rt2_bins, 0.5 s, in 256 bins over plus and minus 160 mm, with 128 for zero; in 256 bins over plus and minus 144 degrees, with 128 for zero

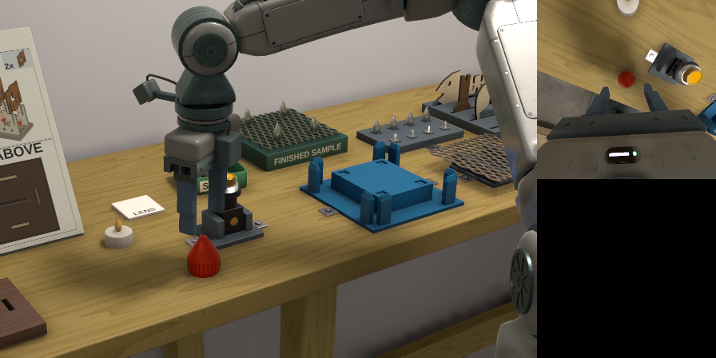R 477 204 83, 3 2 -100, 53 -85 0, 62. Camera -432 680 576, 78 -49 -40, -53 -85 1

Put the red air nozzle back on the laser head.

0 127 128 123 128 129 129 104
